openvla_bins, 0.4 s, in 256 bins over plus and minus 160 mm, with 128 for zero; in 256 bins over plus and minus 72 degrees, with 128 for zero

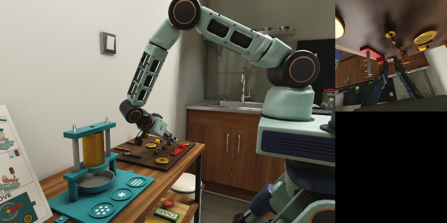R 18 126 905, 52 46 73, -78 -11 62, 19. Base. Camera 339, 1 -99 -17

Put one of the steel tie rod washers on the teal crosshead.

136 69 112 128 123 128 0 128 128 128
